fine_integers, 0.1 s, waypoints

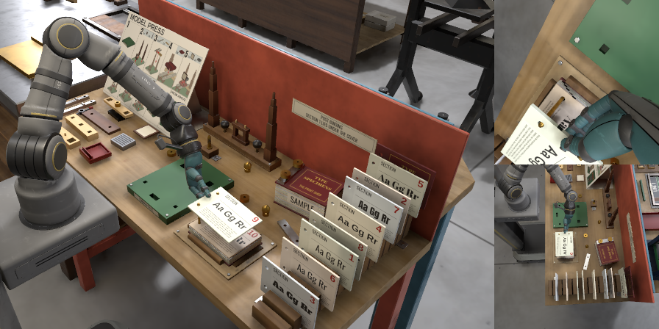R 350 -228 974, -17 -98 -11, 1 11 -99, 0, tips 14 35 104, 18 45 105, 6 45 105. Base. Camera -235 -948 1765, 56 57 -60, 72 -69 3
34995,-22847,97408,-1753,-22452,20134,0,1410,3455,10435,1813,4515,10511,645,4537,10504,0,0,0

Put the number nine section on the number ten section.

34974,-22745,94325,-1536,-22518,19833,0,1777,6699,8428,1586,2286,9292,403,3231,9771,-2,-2,1
